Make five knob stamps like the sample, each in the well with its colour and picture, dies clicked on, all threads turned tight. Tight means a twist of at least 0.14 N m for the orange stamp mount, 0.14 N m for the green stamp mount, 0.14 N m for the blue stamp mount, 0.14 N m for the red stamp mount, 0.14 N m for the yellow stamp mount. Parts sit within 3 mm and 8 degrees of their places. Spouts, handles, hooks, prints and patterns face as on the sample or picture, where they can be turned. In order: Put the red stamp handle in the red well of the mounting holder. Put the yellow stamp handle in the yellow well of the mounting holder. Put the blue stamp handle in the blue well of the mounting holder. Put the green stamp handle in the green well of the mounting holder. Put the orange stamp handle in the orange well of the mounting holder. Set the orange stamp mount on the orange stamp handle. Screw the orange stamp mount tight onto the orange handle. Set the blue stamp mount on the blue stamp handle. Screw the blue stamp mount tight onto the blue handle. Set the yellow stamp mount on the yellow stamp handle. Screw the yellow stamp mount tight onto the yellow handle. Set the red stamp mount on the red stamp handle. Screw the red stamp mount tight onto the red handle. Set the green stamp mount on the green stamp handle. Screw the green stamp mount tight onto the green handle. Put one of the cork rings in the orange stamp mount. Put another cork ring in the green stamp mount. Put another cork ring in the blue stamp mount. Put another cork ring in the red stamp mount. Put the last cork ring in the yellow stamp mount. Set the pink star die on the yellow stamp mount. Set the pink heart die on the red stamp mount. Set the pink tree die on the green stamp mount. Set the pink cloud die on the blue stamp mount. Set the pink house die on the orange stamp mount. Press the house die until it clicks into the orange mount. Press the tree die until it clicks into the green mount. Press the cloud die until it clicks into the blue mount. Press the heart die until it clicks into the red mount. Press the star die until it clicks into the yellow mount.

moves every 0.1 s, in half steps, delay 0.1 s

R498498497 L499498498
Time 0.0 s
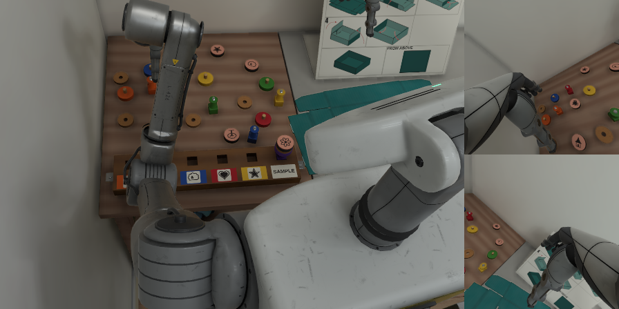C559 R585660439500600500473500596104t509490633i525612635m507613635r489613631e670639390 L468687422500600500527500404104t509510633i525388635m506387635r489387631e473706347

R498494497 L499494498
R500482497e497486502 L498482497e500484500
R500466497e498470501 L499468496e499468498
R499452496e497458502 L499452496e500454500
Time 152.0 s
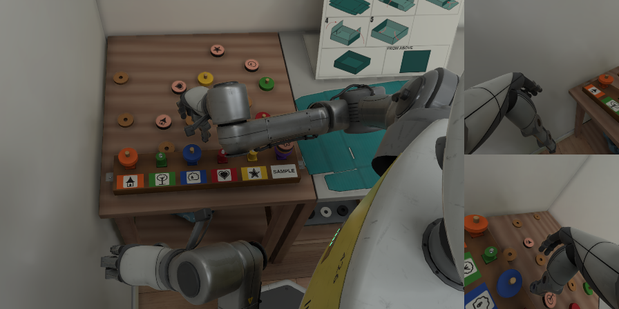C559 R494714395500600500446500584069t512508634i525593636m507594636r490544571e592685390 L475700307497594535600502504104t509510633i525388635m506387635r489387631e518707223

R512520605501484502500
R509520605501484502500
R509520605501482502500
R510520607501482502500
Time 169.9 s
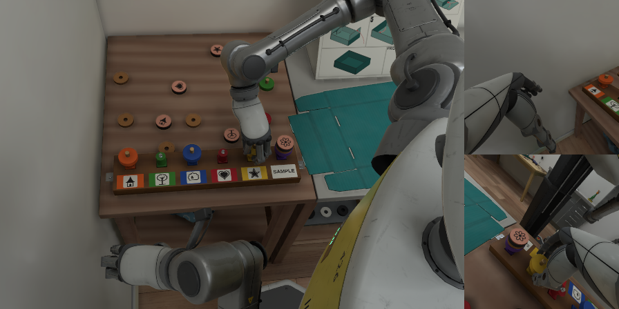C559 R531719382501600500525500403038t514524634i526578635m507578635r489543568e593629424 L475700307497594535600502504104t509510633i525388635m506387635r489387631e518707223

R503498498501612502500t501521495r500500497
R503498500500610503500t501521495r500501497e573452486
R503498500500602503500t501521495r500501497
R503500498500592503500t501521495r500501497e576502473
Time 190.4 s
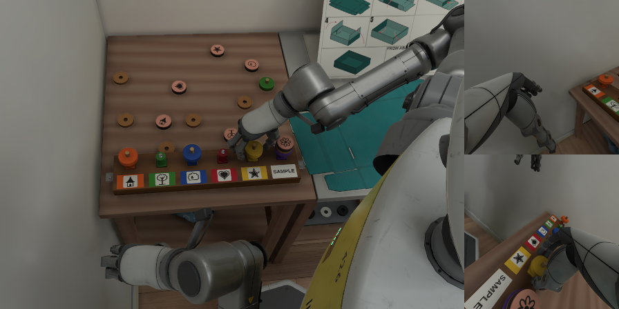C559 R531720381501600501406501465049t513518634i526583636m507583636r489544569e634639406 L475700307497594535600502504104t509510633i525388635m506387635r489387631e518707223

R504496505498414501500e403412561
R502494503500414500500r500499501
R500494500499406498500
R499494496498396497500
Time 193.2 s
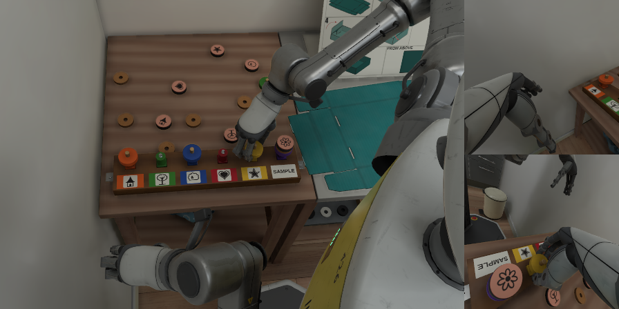C559 R531720382502600500424501435037t514524634i527577636m507577635r489545563e617621419 L475700307497594535600502504104t509510633i525388635m506387635r489387631e518707223

R501498492502588503500t502523494i497486497
R501498494502600503500t502523494i497488497m500488496r500501498
R500496500504610502500t502523494i497490497m500488496r500501499
R501498504504616502500t502521495i498495499
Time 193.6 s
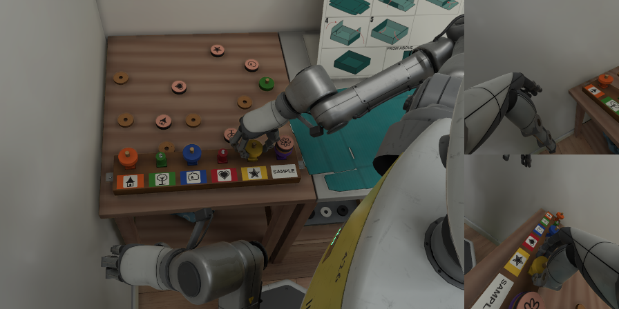C559 R531720380501600498400500493036t514523634i526572635m508578636r489546560e637643403 L475699307497594535600502504104t509510633i525388635m506387635r489387631e518707223

R501498507504616502500t501518495
R501500507503616500500t502521494i498494498m498483494
R501500504502616499500t502522494i498490497e421648348
R501500502503614498500t502524493i498490497m499482494
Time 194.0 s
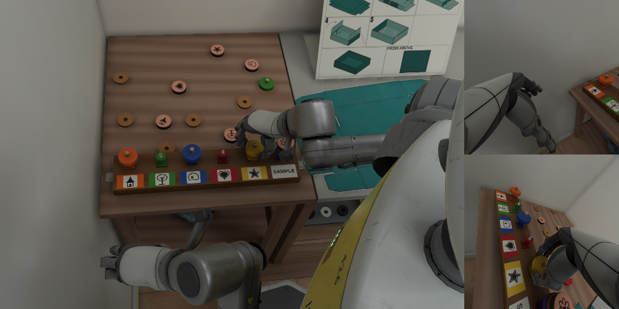C559 R531720381499600498426500567035t514525634i526573635m507579636r489546560e640679369 L475700306497594535600502504104t509510633i525388635m506387635r489387631e518707223

R503500500503606498500t502526493i497490498
R502498496502578496500t503528492e404564420
R505498496502546496500t503526493m498482494
R509500498500520497500t502523493m498480493
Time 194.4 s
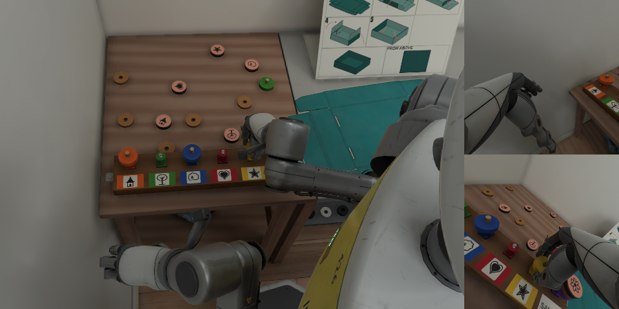C559 R530720381499600500483500599034t515527633i527573635m508581636r489546560e617700344 L475700306497594535600502504104t509510633i525388635m506387635r489387631e518707223

R512500499500508497500t502521495i498492498m498483495
Rt501518495i498493498m499485495
Rt501515496i498494498m498486496
Rt500510498i498496499m499490498
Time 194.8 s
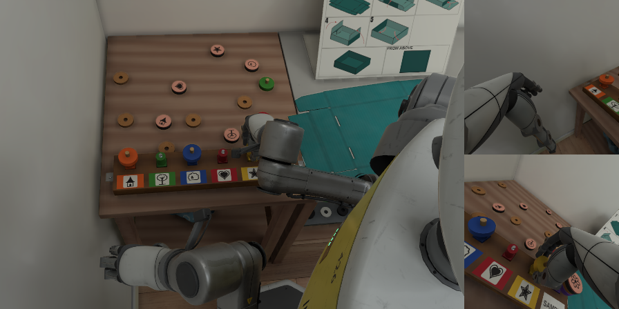C559 R530720381499600500486500599033t515527633i527572635m508581636r489546560e615701343 L475700306497594535600502504104t509510633i525388635m506387635r489387631e518707223

R511500501t500503500i499499500m499497500
R511498501t500499500i500499500m500499500
Ri499500500m500500499
Ri499498499m500501499
R502496499t500501499i499498499
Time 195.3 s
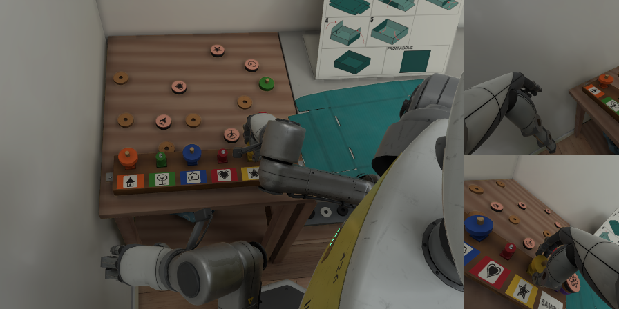C559 R531720381500600500487500599039t514524634i528577636m508583636r489546560e616701343 L475700307497594535600502504104t509510633i525388635m506387635r489387631e518707223

R500492497t500498499i499500499m500503500
R500482497t499494500i499506500m500505500r500499504e489506489
R502472503500494500500t498489501i498511500m500508500r500497506e484510480
R505464519501484502500t498488501i498514500m499509500r500498508
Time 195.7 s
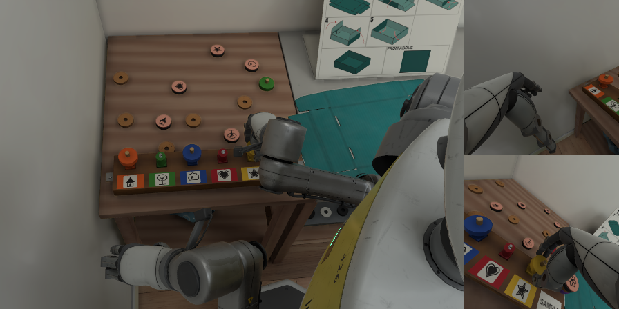C559 R531717381500600500487500599047t514520633i527581635m508587636r489546562e614702341 L475700307497594535600502504104t509510633i525388635m506387635r489387631e518707223

R511466543501472502500t498490500i499511500m499509499r500499506
R521480572500464500500m499504500r500500505
R529498595500464500500i500501500m500501500
R531514603500464500500m500498500e583440572
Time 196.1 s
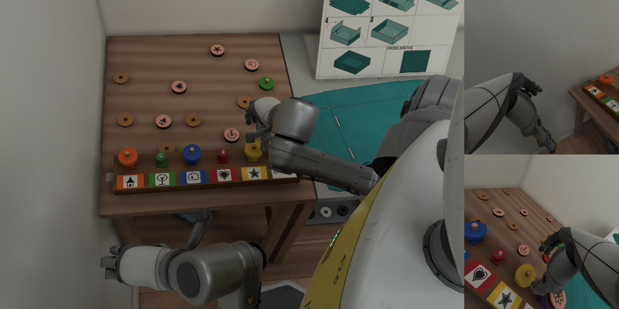C559 R533713390500600500470500595069t512509634i526594635m507596635r489544569e619699349 L475700306497594535600502504104t509510633i525388635m506387635r489387631e518707223

R529528602501464502500e579434565
R524542585501464502500e568440548
R520550564501458502500e562440540
R512534534501430502500e573408567
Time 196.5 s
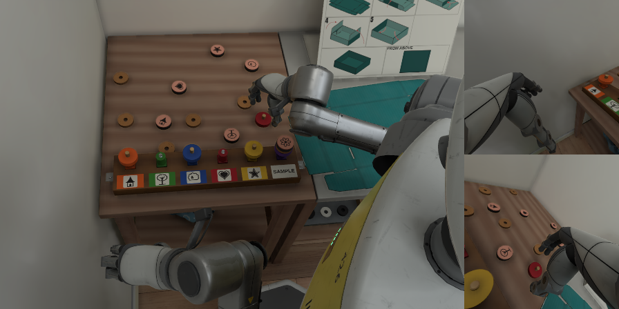C559 R539718410500600499447501585069t512508634i525593635m507594635r489544571e634686362 L475700307497594535600502504104t509510633i525388635m506387635r489387631e518707223

R506516511502410503500e572378594
R504518502502424503500
R505530503501452502500
R503522500498476501500
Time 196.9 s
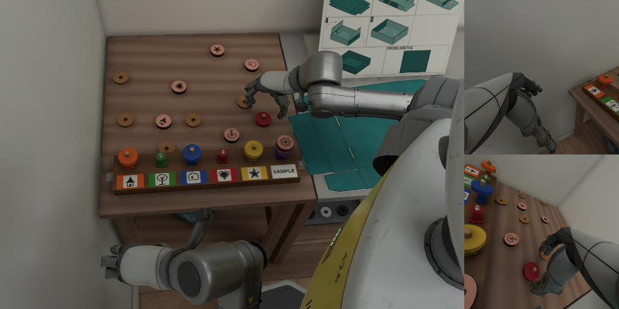C559 R541725415500600501410500544069t512508634i525593635m507594635r489544571e647664380 L475700307497594535600502504104t509510633i525388635m506387635r489387631e518707223

R500508497498492501500
hold
hold
R503514500501500502500t500503500i500498500m500498500
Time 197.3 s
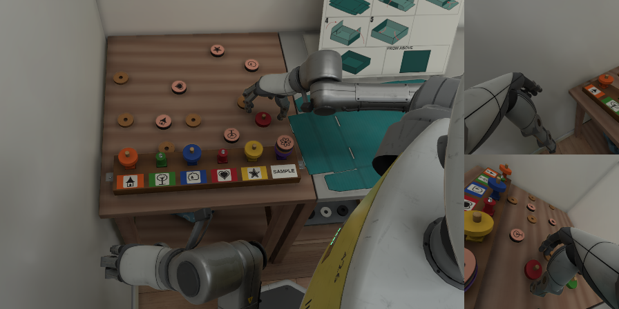C559 R541727415500600500407500538069t512508634i525593635m507594635r489544571e647663381 L475700307497594535600502504104t509510633i525388635m506387635r489387631e518707223

R503532500t501506500i500494500m500494500
R502538499501500502500t501509500i500491500m500491500
R500532497t502510500i500490500m500490500
R500518497t502511500i500490500m500489500
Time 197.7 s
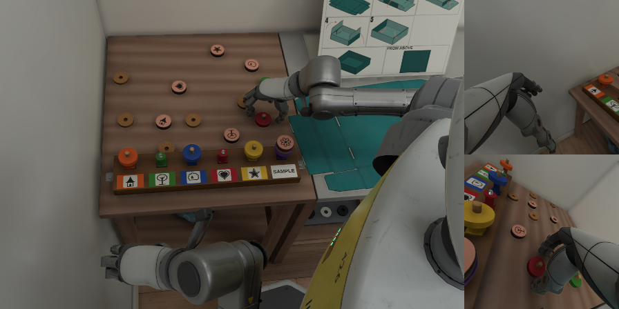C559 R541733416499600501407499537058t513514634i525588635m507588636r489544571e646665379 L475700307497594535600502504104t509510633i525388635m506387635r489387631e518707223

Rt501509500i500495500m500495500
Rt501504500i500495500m500495500
R500500500t501503500i500497500m500497500
R500490500t501504500
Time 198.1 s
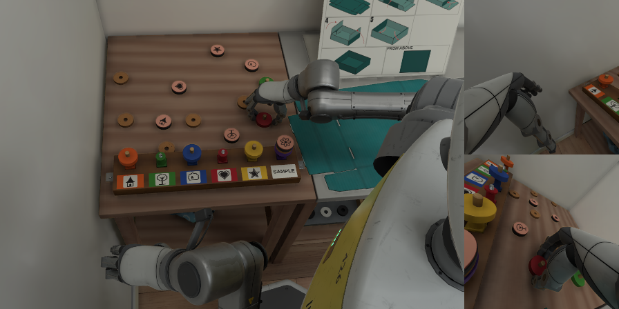C559 R541735416499600501407499538043t513520634i525579635m507579636r489544571e646666378 L475700306497594535600502504104t509510633i525388635m506387635r489387631e518707223

R499478496501498502500
R492468486501486502500t501509498i500496499m500496498r500500498
R486466476500472500500t501514497i499493498m500494497r500500497
R474462464500464500500t501514497m500493497r500500497
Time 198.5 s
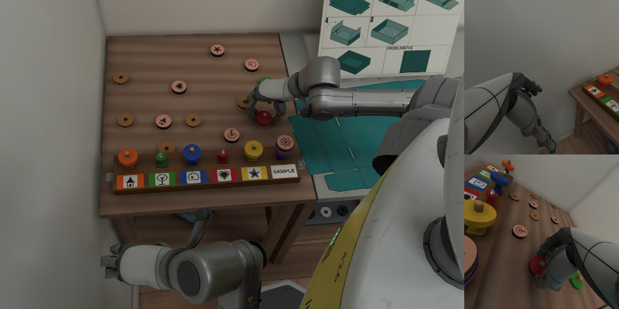C559 R540731415499600501406499534040t514521634i526577636m507577636r489544571e646664380 L475700307497594535600502504104t509510633i525388635m506387635r489387631e518707223

R466462453500462500500t501515498i499492499r500500497
R461460447500462500500t501514498m500493499r500500497
R461462444499462498500t501514498r500500497
R461462444499464498500t501514497r500501497
